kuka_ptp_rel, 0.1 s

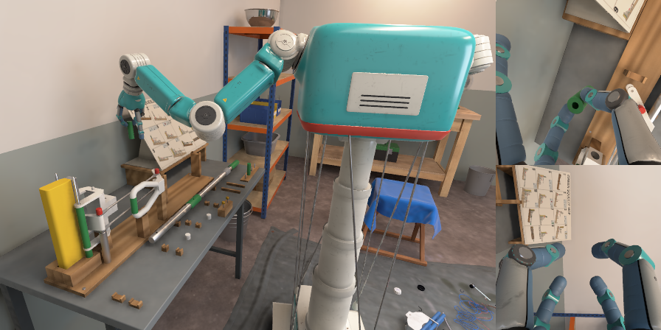R joints 73 34 -93 120 118 21 -3, 308 124 433, 3 100 -2, 71 0 70, 42, tips 0 -28 123, 28 0 123, 0 28 123, -28 0 123. L joints -33 36 82 97 51 -98 78, 12 783 335, 28 32 -90, 77 -64 1, 12, tips 0 12 124, 84 0 117, 0 -14 124, -85 0 117. Torso joints 623. Base. Camera -920 295 584, 93 7 -37, 9 -99 4

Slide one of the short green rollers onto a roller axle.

R: PTP_REL {A1 -0.03, A2 0.02, A3 0.03, A4 -0.01, A5 -0.05, A6 -0.04, A7 0.04}
R: GRIP(42.1)
L: PTP_REL {A1 -1.51, A2 0.16, A3 2.00, A4 -2.25, A5 0.17, A6 0.47, A7 -1.28}
L: GRIP(0.0)
